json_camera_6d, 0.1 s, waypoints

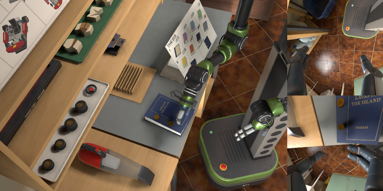R 183 108 1501, -12 72 69, 46 -57 68, 59, tips 0 -38 137, 12 37 138, -12 38 138. L 519 191 1518, -20 59 79, 95 -7 29, 126, tips 0 75 145, 12 -74 147, -12 -74 147. Base. Camera 1485, -8 -54 -84
{"right": {"position": [0.183, 0.108, 1.501], "rotation": [-0.879, -0.396, 0.267, 0.463, -0.572, 0.677], "gripper": 0.059, "thumb": [0.000, -0.038, 0.137], "index": [0.012, 0.037, 0.138], "middle": [-0.012, 0.038, 0.138]}, "left": {"position": [0.519, 0.191, 1.518], "rotation": [-0.224, -0.806, 0.547, 0.955, -0.068, 0.290], "gripper": 0.126, "thumb": [0.000, 0.075, 0.145], "index": [0.012, -0.074, 0.147], "middle": [-0.012, -0.074, 0.147]}, "base": [0.000, 0.000, 0.000]}

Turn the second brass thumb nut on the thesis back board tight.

{"done": true}
